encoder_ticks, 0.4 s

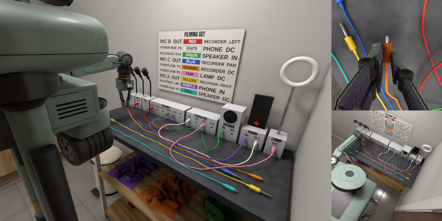R joints -95 107 73 109 -105 -99 -87, 583 290 944, 4 10 -99, 94 -35 0, 11. Torso joints 584. Base. Camera 59 -414 1252, 73 58 -37, 63 -78 3
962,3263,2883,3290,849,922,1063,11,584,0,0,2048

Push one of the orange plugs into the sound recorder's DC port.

996,3270,2834,3281,817,896,1218,0,584,0,0,2048
